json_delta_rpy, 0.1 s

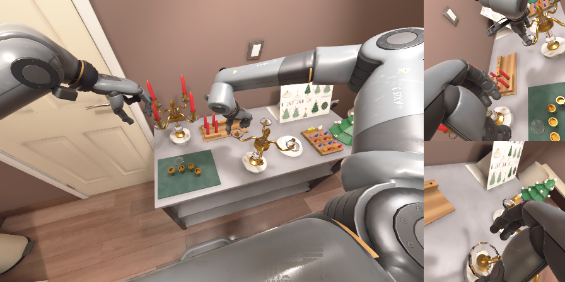R 526 -251 246, -1 -3 -100, 29 -96 2, 71, tips 17 3 124, 28 90 125, 6 91 125, -13 40 66. L 509 102 410, 2 -1 -100, -48 88 -1, 39, tips 17 -19 124, 26 -75 125, 6 -75 125, -13 -40 67. Base. Head -16 50. Camera 124 -21 689, 62 -18 -77, -27 -96 0

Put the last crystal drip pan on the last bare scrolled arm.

{"right": {"position": {"x": 4.4, "y": 17.9, "z": 3.6}, "rotation": {"roll": 0.1, "pitch": 0.0, "yaw": 3.5}}}
